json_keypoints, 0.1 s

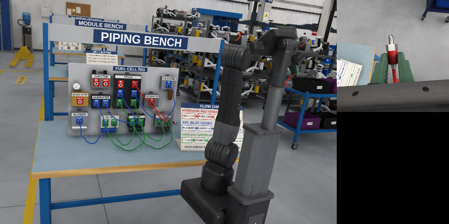R 137 -458 567, 5 -58 -82, -100 -9 0, 15. Base. Camera -892 821 753, 84 -46 -30, -45 -89 11
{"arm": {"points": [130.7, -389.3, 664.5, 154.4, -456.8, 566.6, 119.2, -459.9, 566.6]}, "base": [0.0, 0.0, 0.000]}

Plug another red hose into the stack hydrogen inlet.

{"arm": {"points": [130.3, -389.3, 664.9, 146.6, -457.3, 566.9, 126.2, -459.1, 566.9]}, "base": [16.3, 39.8, -0.032]}
